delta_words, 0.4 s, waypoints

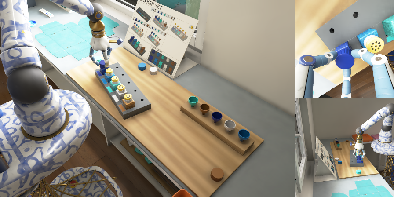R -228 697 983, -1 100 1, -53 0 -85, 35, tips 0 -26 145, 24 10 146, -18 17 146. Base. Camera 798, -2 69 72, 100 2 0

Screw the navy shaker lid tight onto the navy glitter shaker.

R right 2 up 17 away 1 tipaway 0 open 8t500495500i505504501m495502500 B500500500
